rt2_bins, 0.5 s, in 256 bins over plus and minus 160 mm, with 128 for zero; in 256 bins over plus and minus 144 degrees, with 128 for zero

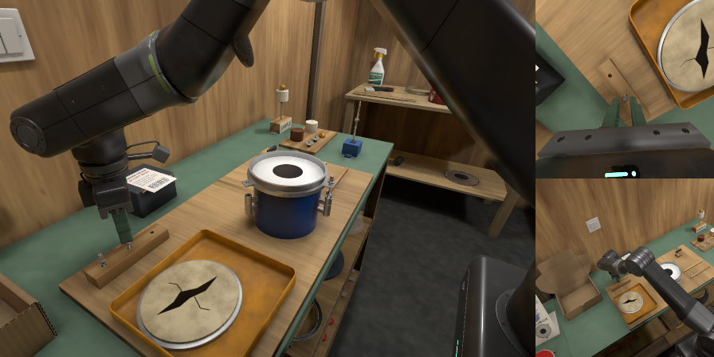R 710 205 882, 0 0 -100, -90 44 0, 18. Base. Camera 269 395 1230, 48 -72 -49, -82 -57 2

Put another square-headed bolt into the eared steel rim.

0 128 128 123 128 128 128 254 128 128 128
